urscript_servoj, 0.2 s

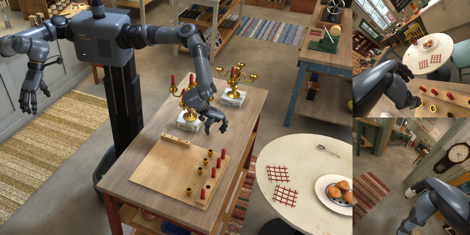R joints 79 45 -47 90 -123 91 -127, 607 -26 424, 0 0 -100, 100 0 0, 96, tips 17 -13 122, 29 106 123, 6 107 125, -18 107 121. L joints 67 102 -89 71 -103 84 -70, 408 687 260, 0 0 -100, 54 -84 0, 50, tips 17 -13 124, 27 -79 125, 6 -80 125, -13 -40 67. Torso joints 797. Base. Camera 1481 792 1205, -75 -20 -63, -26 97 0
servoj([1.3738, 0.7771, -0.8229, 1.5648, -2.1517, 1.5937, -2.2193]) # right
rq_move(0) # right
set_thumb([0.017, -0.013, 0.122]) # right
set_index([0.029, 0.106, 0.123]) # right
set_middle([0.006, 0.107, 0.125]) # right
set_ring([-0.018, 0.107, 0.121]) # right
servoj([1.1663, 1.7722, -1.5570, 1.2326, -1.8058, 1.4636, -1.2288]) # left
rq_move(122) # left
set_thumb([0.017, -0.013, 0.124]) # left
set_index([0.027, -0.079, 0.125]) # left
set_middle([0.006, -0.080, 0.125]) # left
set_ring([-0.013, -0.040, 0.067]) # left
set_torso([0.797])
set_base([0.000, 0.000, 0.0000])

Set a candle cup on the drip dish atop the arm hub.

servoj([1.3741, 0.7764, -0.8233, 1.5638, -2.1519, 1.5937, -2.2196]) # right
servoj([1.0881, 1.6894, -1.5815, 1.1938, -1.7707, 1.4197, -1.1037]) # left
rq_move(141) # left
set_thumb([0.017, -0.017, 0.124]) # left
set_index([0.027, -0.076, 0.125]) # left
set_middle([0.006, -0.076, 0.125]) # left
set_ring([-0.013, -0.041, 0.066]) # left
set_base([0.000, 0.000, 0.0004])
